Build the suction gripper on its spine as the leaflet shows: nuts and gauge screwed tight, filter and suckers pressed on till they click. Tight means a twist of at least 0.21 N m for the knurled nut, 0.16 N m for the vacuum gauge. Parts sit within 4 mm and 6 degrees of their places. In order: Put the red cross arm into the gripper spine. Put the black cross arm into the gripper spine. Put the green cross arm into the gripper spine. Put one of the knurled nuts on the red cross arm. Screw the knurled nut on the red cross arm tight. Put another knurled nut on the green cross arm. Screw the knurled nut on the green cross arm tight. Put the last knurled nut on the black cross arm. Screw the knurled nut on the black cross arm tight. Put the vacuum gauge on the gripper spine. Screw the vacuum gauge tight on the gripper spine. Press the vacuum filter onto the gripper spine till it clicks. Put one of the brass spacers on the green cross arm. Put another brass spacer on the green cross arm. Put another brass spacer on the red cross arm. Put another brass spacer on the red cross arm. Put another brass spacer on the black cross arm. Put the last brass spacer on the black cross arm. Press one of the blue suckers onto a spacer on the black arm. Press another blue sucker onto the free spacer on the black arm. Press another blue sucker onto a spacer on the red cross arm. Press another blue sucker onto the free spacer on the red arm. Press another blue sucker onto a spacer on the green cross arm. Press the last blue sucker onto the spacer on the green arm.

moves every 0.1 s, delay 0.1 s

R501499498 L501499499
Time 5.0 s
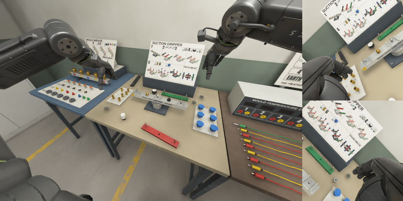C539 R558544350500600500530500595081t513490603i518589604m503590605r489590602l476588586e597516268 L455557353500600500470500404081t513510603i518411604m503410605r489410602l476412586e389539291 E517539

hold
Li501500500r500509501l500502501
Lm501500500r500536496l502520506
Li502500500m502500500r502554473l505545497
Lr502544457l506551473
Lr502520462l504533460
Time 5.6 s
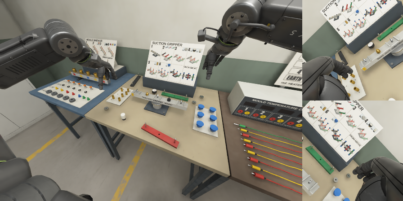C539 R558544350500600500530500595081t513490603i518589604m503590605r489590602l476588586e597516268 L455557353500600500470500404081t513510603i519411604m504410605r489447596l478435591e389539291 E517539

hold
Ll500500488
Lr500500498l500499497
Lr500500498l500499498
